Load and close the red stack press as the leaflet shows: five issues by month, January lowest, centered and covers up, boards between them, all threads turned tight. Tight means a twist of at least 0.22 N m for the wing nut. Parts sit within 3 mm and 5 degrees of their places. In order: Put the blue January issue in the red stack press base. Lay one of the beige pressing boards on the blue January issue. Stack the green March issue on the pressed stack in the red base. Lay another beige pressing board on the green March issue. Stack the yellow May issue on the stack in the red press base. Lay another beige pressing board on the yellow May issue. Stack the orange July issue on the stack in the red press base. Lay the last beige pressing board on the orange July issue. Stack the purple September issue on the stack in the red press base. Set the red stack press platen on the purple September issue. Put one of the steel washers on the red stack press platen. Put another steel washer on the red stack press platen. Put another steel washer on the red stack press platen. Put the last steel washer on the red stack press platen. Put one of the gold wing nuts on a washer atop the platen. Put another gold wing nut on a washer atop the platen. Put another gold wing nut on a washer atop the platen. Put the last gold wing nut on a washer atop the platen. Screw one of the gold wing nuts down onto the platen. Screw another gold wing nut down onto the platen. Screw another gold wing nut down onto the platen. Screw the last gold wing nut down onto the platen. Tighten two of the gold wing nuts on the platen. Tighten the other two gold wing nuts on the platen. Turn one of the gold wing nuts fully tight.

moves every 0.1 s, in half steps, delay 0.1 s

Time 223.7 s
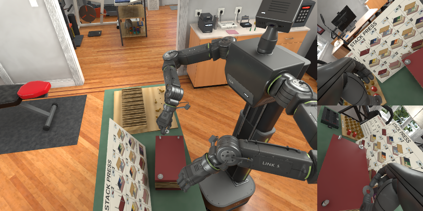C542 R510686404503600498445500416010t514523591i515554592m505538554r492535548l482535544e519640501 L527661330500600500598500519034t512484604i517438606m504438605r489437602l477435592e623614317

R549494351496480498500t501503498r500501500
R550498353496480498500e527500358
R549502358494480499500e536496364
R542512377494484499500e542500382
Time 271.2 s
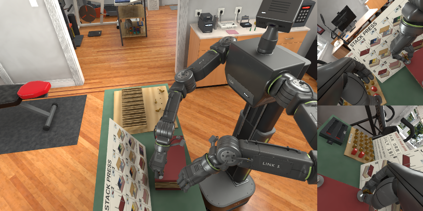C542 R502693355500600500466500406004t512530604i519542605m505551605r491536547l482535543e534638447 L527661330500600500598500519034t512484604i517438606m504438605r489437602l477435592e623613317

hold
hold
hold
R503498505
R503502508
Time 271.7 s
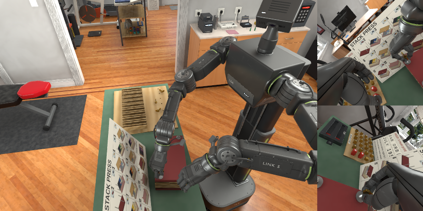C542 R501692355500600500467500406004t512530604i520541605m505551605r491536547l482535543e533637447 L527661330500600500598500519034t512484604i517438606m504438605r489437602l477435592e623613317

R501504509
R500506507
R502508506
R503508505
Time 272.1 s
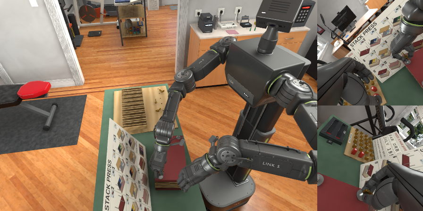C542 R501693355500600500467500406004t512530604i520541605m505551605r491536547l482535543e533638448 L527661330500600500598500519034t512484604i517438606m504438605r489437602l477435592e623613317

R503508505
R502508503
R502510503
R502498503
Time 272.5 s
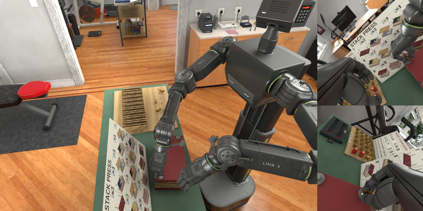C542 R501695355500600500467500406004t512529604i520541605m505550604r491536547l482535543e534639447 L527661330500600500598500519034t512484604i517438606m504438605r489437602l477435592e623613317

Rt500511497
R502496503
hold
hold
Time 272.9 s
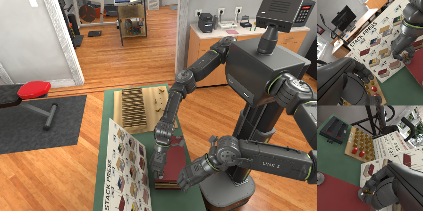C542 R501694355500600500467500406004t512530604i520541605m505550604r491536547l482535543e534639447 L527661330500600500598500519034t512484604i517438606m504438605r489437602l477435592e623613317

hold
R502494503t499508497m500494498
R502490503
R502488503
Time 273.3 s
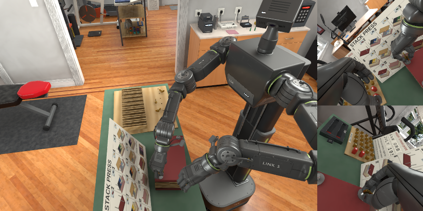C542 R501694355500600500467500406004t512530604i520542605m505551605r491536547l482535543e534638447 L527661330500600500598500519034t512484604i517438606m504438605r489437602l477435592e623613317

R503486505
hold
hold
hold
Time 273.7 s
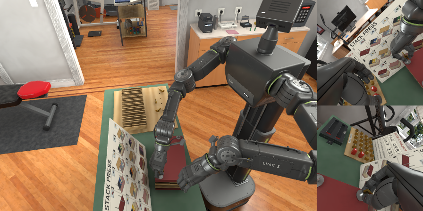C542 R501692355500600500467500406004t512530604i520542605m505551605r491536547l482535543e533638448 L527661330500600500598500519034t512484604i517438606m504438605r489437602l477435592e623613317

hold
R501498502
R503500501
R502504499
R503508501
R502510503
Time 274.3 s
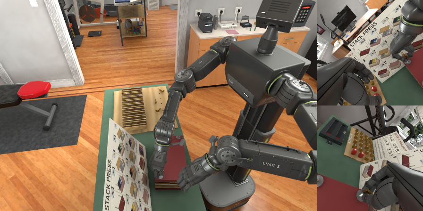C542 R501693355500600500467500406004t512530604i520542605m505551605r491536547l482535543e534638447 L527661330500600500598500519034t512484604i517438606m504438605r489437602l477435592e623613317

R502512503
R502512503
R503498505
Rt500510496m500494497
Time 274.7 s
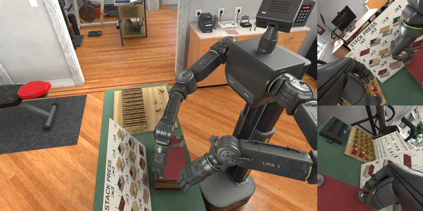C542 R501695354500600500467500406004t512530604i520541605m505550605r491536547l482535543e535639446 L527661330500600500598500519034t512484604i517438606m504438605r489437602l477435592e623613317

R501496504t500510497m500493497
hold
hold
hold
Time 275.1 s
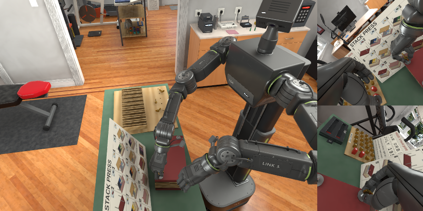C542 R501694355500600500467500406004t512530604i520541605m505551604r491536547l482535543e534639446 L527661330500600500598500519034t512484604i517438606m504438605r489437602l477435592e623613317

R502494503t500508497m500494497
R502490503
R502486503
R503486505
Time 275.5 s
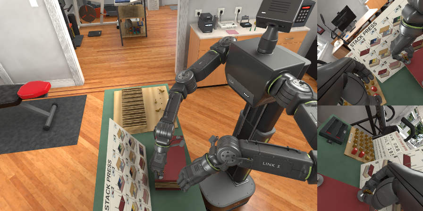C542 R501694354500600500467500406004t512530604i520542605m505551604r491536547l482535543e534638446 L527661330500600500598500519034t512484604i517438606m504438605r489437602l477435592e623613317

hold
hold
hold
hold
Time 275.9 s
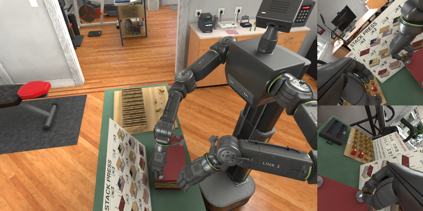C542 R501692355500600500467500406004t512530604i520542605m505551604r491536547l482535543e534638447 L527661330500600500598500519034t512484604i517438606m504438605r489437602l477435592e623613317

R502498503
R501502504
R501506504
R502508506
R503510505
R503512505
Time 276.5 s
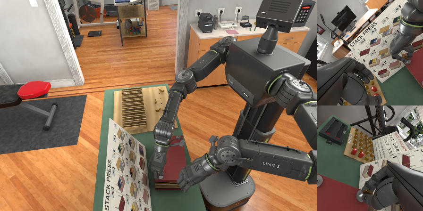C542 R501693355500600500467500406004t512530604i520542605m505551604r491536547l482535543e534638446 L527661330500600500598500519034t512484604i517438606m504438605r489437602l477435592e623613317

R502512503
R502510503
R502496503t500510497
hold
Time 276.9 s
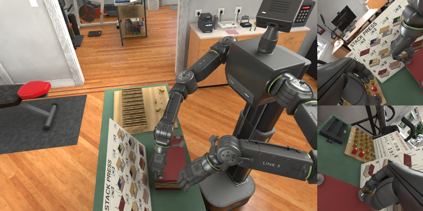C542 R501695355500600500467500406004t512530603i520541605m505551604r491536547l482535543e535639446 L527661331500600500598500519034t512484604i517438606m504438605r489437602l477435592e623613317

R501496504
hold
hold
R503498505
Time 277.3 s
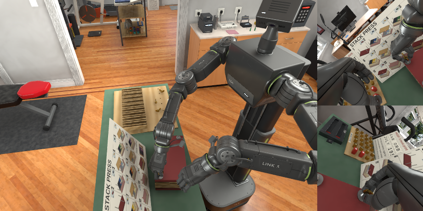C542 R501694355500600500467500406004t512530604i520542605m505551604r491536547l482535543e535639446 L527661330500600500598500519034t512484604i517438606m504438605r489437602l477435592e623613317

R503496505t500508497
R502492503
R501488504
R502486503m500494498
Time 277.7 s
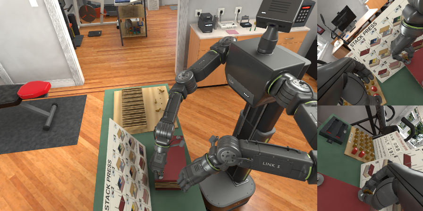C542 R501694355500600500467500406004t513530604i520542605m505551604r491536547l482535543e534639446 L527661330500600500598500519034t512484604i517438606m504438605r489437602l477435592e623613317

R503488505
hold
hold
hold
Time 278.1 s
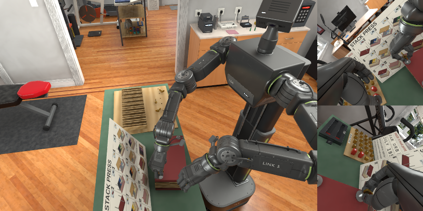C542 R501693355500600500467500406004t513530603i520542605m506551605r491536547l482535543e534638447 L527661330500600500598500519034t512484604i517438606m504438605r489437602l477435592e623613317

hold
R505500504
R506502506
R506506506
R505508504
R504510502
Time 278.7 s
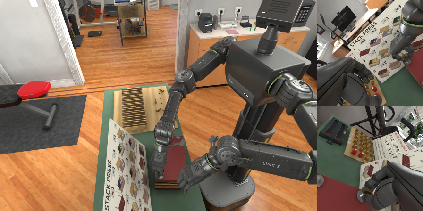C542 R502693355500600500467500406004t513530603i520542605m506551605r491536547l482535543e534638447 L527661330500600500598500519034t512484604i517438606m504438605r489437602l477435592e623613317

R502512503
R502510503
R502496503t500510497i499498499m499493497
R501496504
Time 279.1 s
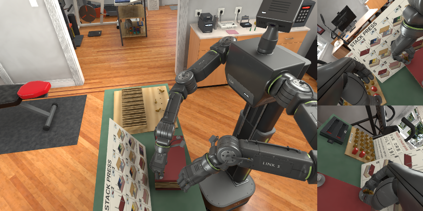C542 R502695355500600500467500406004t513530603i520542605m506551604r491536547l482535543e535639446 L527661330500600500598500519034t512484604i517438606m504438605r489437602l477435592e623613317

R501496504
hold
hold
hold
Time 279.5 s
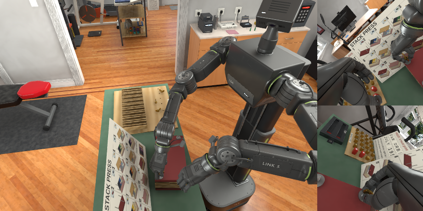C542 R502694355500600500467500406004t513530604i520542605m505551604r491536547l482535543e534639447 L527661330500600500598500519034t512484604i517438606m504438605r489437602l477435592e623613317

R503494505t500508498m500494498
R503490505
R503488505
R502486503
